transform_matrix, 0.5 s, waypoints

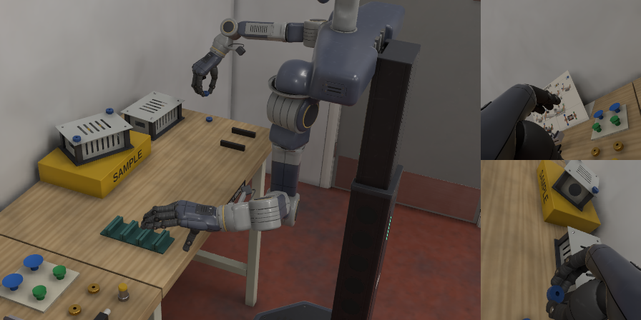R 570 -324 998, 0 0 -100, 54 84 0, 17, tips 16 29 124, 24 62 125, 7 61 125, -10 42 56, -22 42 51. L 261 518 1077, 61 21 -77, -72 -26 -64, 96, tips 15 12 123, 21 -106 124, 4 -106 125, -13 -107 122, -28 -104 102. Base. Camera -313 1518 2009, 31 -78 -54, -92 -39 4
right matrix: -0.842 0.540 0.001 0.570 0.540 0.842 0.005 -0.324 0.002 0.005 -1.000 0.998; gripper: 0.017; thumb: 0.016 0.029 0.124; index: 0.024 0.062 0.125; middle: 0.007 0.061 0.125; ring: -0.010 0.042 0.056; little: -0.022 0.042 0.051
left matrix: 0.335 -0.721 0.606 0.261 -0.942 -0.258 0.215 0.518 0.002 -0.643 -0.766 1.077; gripper: 0.096; thumb: 0.015 0.012 0.123; index: 0.021 -0.106 0.124; middle: 0.004 -0.106 0.125; ring: -0.013 -0.107 0.122; little: -0.028 -0.104 0.102
base: 0.000 0.000 0.000

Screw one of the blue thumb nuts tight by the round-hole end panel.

right matrix: -0.842 0.540 0.000 0.571 0.540 0.842 0.005 -0.324 0.002 0.004 -1.000 0.998; gripper: 0.003; thumb: 0.017 0.041 0.121; index: 0.023 0.057 0.123; middle: 0.006 0.055 0.122; ring: -0.010 0.043 0.056; little: -0.021 0.041 0.051
left matrix: 0.335 -0.721 0.606 0.261 -0.942 -0.258 0.214 0.518 0.002 -0.643 -0.766 1.077
base: 0.073 -0.003 0.002
